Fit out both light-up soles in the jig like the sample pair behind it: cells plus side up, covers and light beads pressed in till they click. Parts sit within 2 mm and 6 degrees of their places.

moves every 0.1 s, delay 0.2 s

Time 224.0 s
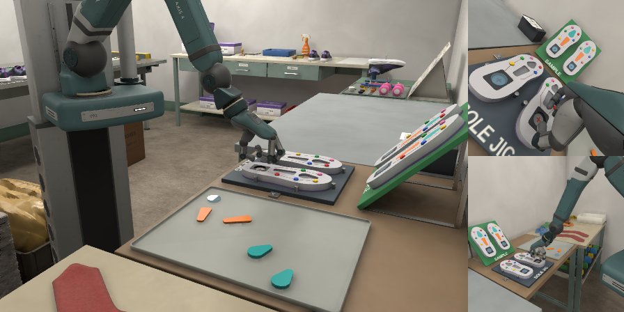C519 R515585476500600500592500460019t517523606i517571607m506544574e445457502

R469500466501510501500
R464501459501512501500
R462501456501513502500
R463502456501513502500
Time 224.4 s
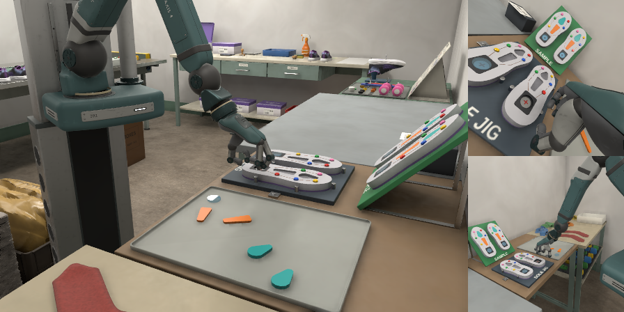C519 R504585464499600501586502448023t517520606i517573607m506543574e441456497

R463504458501513502500
R469510465501510502500
R478517476500507501500
R488517487
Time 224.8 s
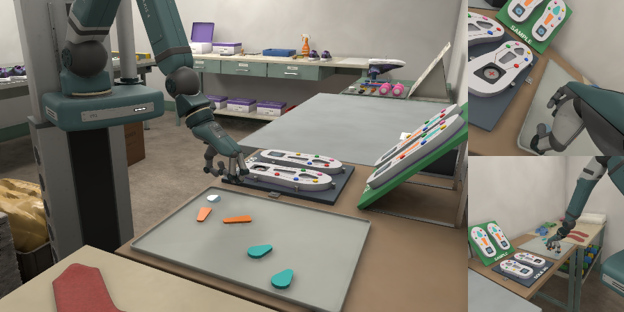C519 R491587448497600504575505434023t517520606i517573607m506543574e436456490

R494510494
hold
R499499499500500500500
hold
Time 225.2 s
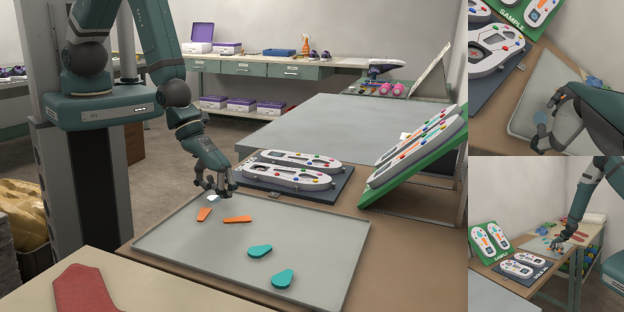C519 R487592445496600503573505432023t517520606i517573607m506543574e437459486

hold
hold
R500507500
R500513500
R500511500
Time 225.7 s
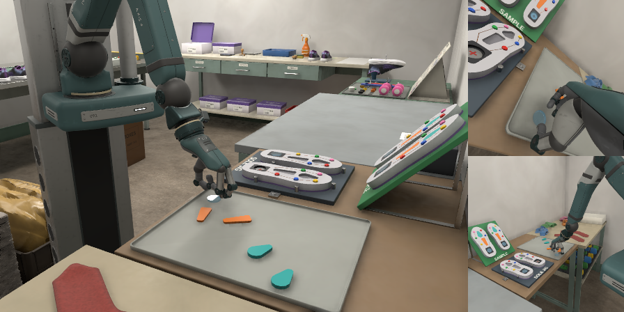C519 R487592444496600503573505432023t517520606i517573607m506543574e437459486

R500505500
hold
hold
Rt500505500i500495500
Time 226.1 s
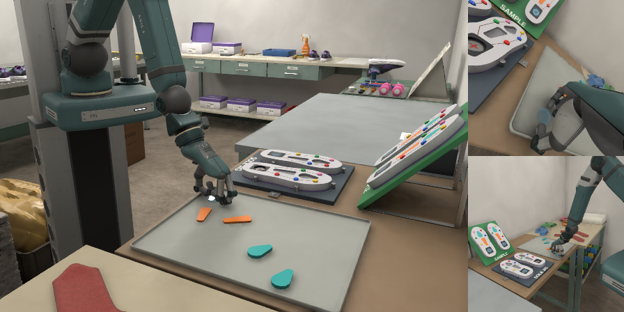C519 R487595445496600503573505432023t517520606i517573607m506543574e439461484

hold
Ri500495500
Rt500502500i500495500
Rt500502500i500495500
Ri500495500
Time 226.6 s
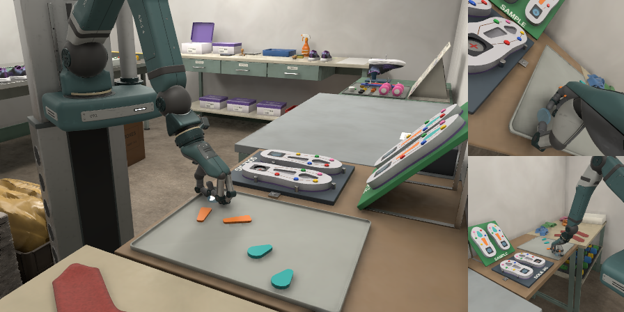C519 R487595445496600503573505432016t517525606i517568607m506543574e439461484

Rt500499500i500499500
R500500500t500500499i500499499m500500498
Rt500503499i500497499m500500497
Rm500500497
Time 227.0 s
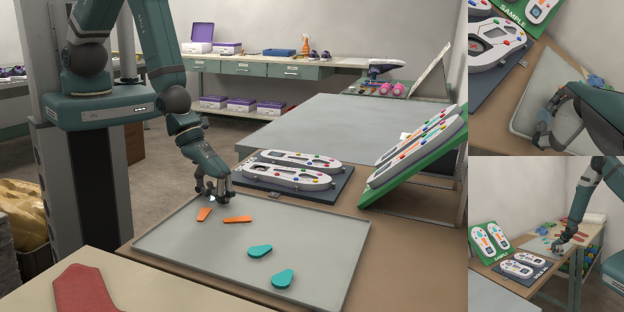C519 R488595444496600503573505432014t517525606i517565608m506543574e439461484

Rm500500497
Rm500500497
hold
R500500500
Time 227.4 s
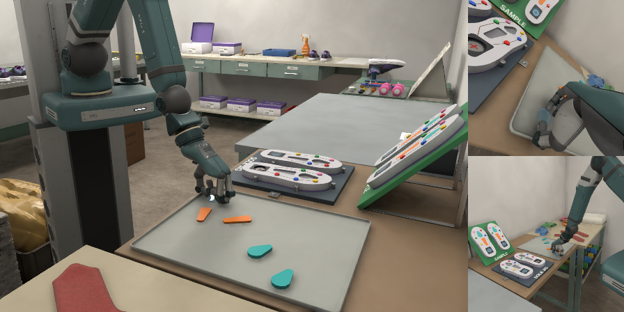C519 R487595445496600503573505432013t517526607i517566608m506543570e439461484

R500499500
R500497500
R500496500
R500496500
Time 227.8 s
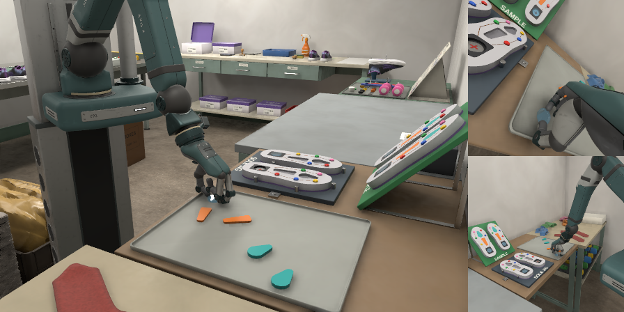C519 R488595445496600503573505432013t517526607i517566608m506543568e439461485

R500497500
R500499500
hold
hold
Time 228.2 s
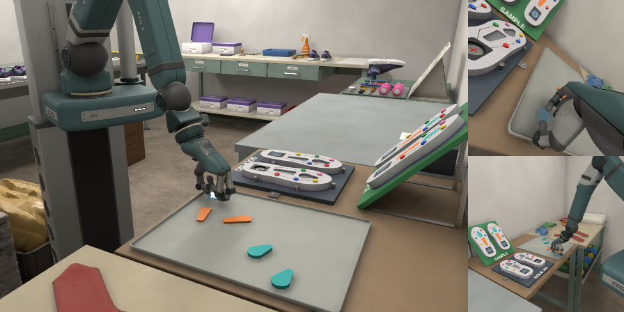C519 R488593445496600503573505432013t517526607i517566608m506543568e438460485

R502488502
R505477506500498500500
R516475518500494500500
R527482531500490500500
R537490540500487500500
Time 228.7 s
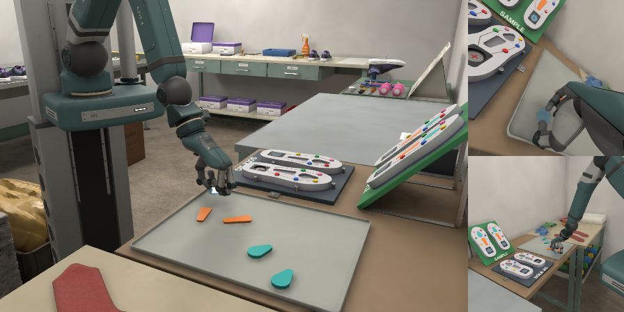C519 R489588446496600503575505434013t517526607i517566608m506543568e436456490

R540496544500486500500
R540500545501487500500
R539502544501488500500
R532504538501490500500
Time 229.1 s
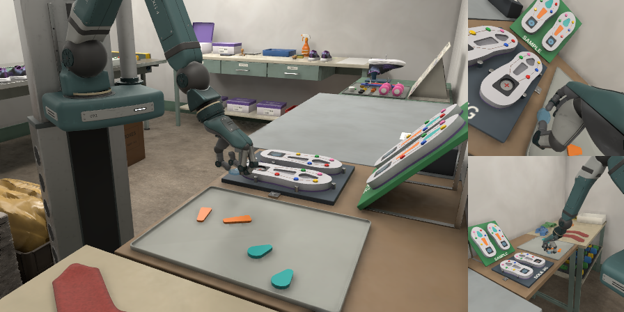C519 R503584462496600502585505448013t517526607i517566608m506543568e440455498

R524506529500492500500
R513505516
hold
R501500502
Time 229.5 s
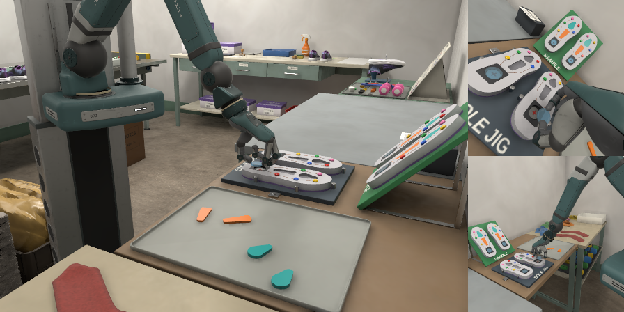C519 R515586475495600502591506460013t517526607i517566608m506543568e446458502

hold
R500500501500500500500
hold
R500500500
hold
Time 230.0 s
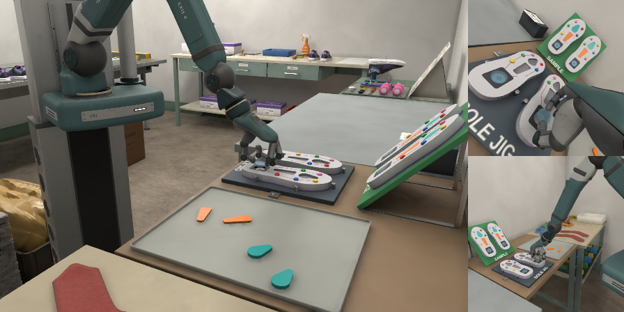C519 R515586476495600502592505460013t517526607i517566608m506543568e446458502

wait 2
R500502500
R499504500
R499505500
R500504500
